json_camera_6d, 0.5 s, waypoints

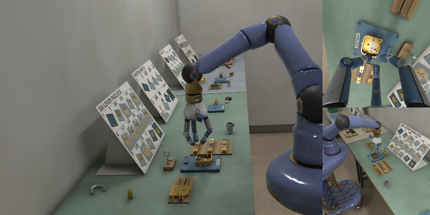R 132 121 1464, 9 95 28, -92 -3 40, 23, tips 0 -20 146, 16 9 146, -17 10 146. Base. Camera 617, -10 -96 -27
{"arm": {"position": [0.132, 0.121, 1.464], "rotation": [-0.388, 0.296, -0.873, -0.917, -0.027, 0.398], "gripper": 0.023, "thumb": [0.000, -0.020, 0.146], "index": [0.016, 0.009, 0.146], "middle": [-0.017, 0.010, 0.146]}, "base": [0.000, 0.000, 0.000]}

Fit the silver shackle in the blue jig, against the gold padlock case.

{"arm": {"position": [-0.028, 0.152, 1.376], "rotation": [-0.039, 0.335, -0.942, -0.999, -0.002, 0.041], "gripper": 0.026, "thumb": [0.000, -0.021, 0.146], "index": [0.018, 0.010, 0.147], "middle": [-0.019, 0.011, 0.147]}, "base": [0.000, 0.000, 0.000]}
